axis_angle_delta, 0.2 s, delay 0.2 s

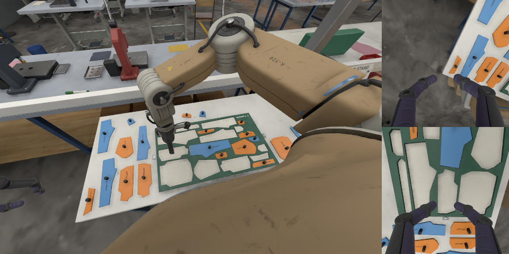R 339 -73 90, -2 0 -100, -96 28 1, 34, tips 0 -26 146, 0 25 146. L 330 365 183, 0 0 -100, 19 -98 0, 33, tips 0 25 146, 0 -25 147. Base. Head -28 56. Camera 81 -31 601, 49 -26 -83, -47 -88 0

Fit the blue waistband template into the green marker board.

right position: -0.4 -1.2 0.0; rotation: 0.92 -0.26 0.29 0.1; gripper: 3.5; thumb: 0.0 -0.1 0.0; index: 0.0 0.0 0.0
left position: 0.0 0.0 0.0; thumb: 0.0 0.0 0.0; index: 0.0 0.0 0.0
base: 0.0 0.0 0.0
